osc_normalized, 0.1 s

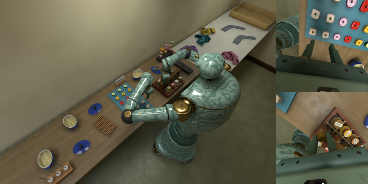R 374 9 1020, 0 1 -100, 82 -57 0, 26. L 376 217 1003, -1 0 -100, 100 0 -1, 44. Base. Camera -40 714 1958, 41 -41 -82, -68 -73 2

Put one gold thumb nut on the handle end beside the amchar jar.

[0.001, 0.000, 0.000, 0.000, 0.013, -0.336, 1.00, 0.000, 0.000, 0.000, 0.000, 0.000, 0.000, 0.20, 0.000, 0.000, 0.000]
